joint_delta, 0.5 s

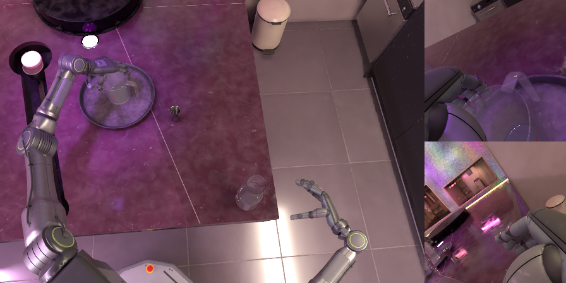R joints 45 25 51 99 -83 -3, 748 -188 183, -42 85 -31, 89 45 5, 114, tips 18 -13 147, 25 124 148, 5 124 150, -15 126 145, -34 123 122. L joints 29 62 58 75 -69 -34, 666 724 127, 0 0 -100, -98 21 0, 114, tips 17 12 147, 25 -133 144, 5 -123 150, -15 -119 145, -33 -116 126. Torso joints 833. Camera 271 -93 1479, 32 21 -92, 64 -76 5

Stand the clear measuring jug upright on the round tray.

R500500500500500500500t501500500i500500500m500500500r500500500l500500500 L500498496500502496500t500503499i500499499m500498499r500498500l500498500
